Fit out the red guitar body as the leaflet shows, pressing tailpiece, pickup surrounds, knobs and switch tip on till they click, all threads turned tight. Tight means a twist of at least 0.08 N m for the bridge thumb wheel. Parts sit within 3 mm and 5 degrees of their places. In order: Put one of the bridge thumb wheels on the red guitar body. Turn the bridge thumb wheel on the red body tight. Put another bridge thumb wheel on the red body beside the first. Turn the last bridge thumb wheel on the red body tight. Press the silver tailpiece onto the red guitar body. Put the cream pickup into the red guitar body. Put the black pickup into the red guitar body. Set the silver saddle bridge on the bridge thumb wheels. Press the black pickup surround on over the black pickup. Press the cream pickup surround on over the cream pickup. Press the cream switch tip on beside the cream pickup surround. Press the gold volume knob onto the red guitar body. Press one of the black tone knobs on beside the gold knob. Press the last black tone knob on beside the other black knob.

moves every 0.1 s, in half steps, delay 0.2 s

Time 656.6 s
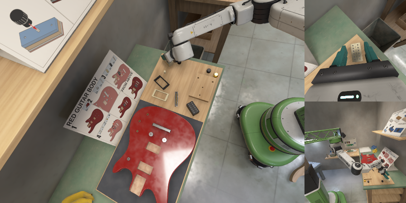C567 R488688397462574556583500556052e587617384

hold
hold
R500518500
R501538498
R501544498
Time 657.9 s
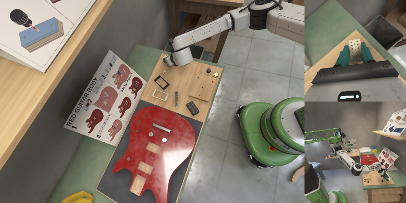C567 R488697397462574556583500556037e586622381

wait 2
R500474500e502480509
R501444498
R499412496
R497400482500498500500
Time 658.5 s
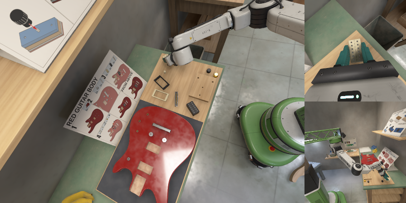C567 R488693396462574556583500556037e586621382

R487412446500494500500
R480438406500490500500
R473468381500488500500
R473488375502488501500
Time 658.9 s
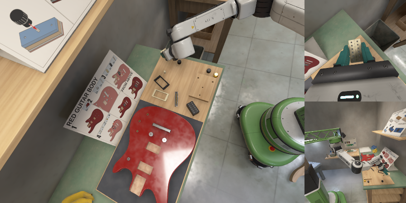C567 R486675388460574554581500559037e586612385

R473498373500488500500e433504467
R474498371500488500500
R473496373500486500500
R474498371500486500500
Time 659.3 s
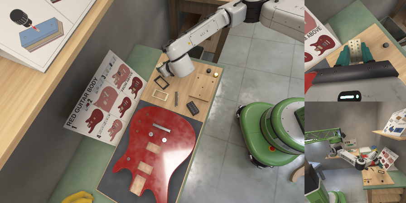C567 R481672362455573551575500566037e575611381

R474496371500486500500
R474496371500488500500
R473496373500488500500
R473498373500486500500e430498429
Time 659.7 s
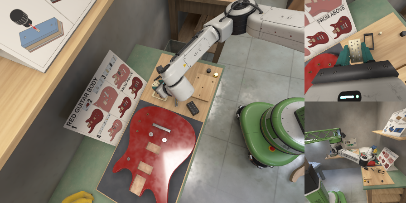C567 R475672335450573546568500573037e560613371

R473498373500486500500e425476423
R474496371500486500500e429476418
R474494371499486502500
R474496371499486502500
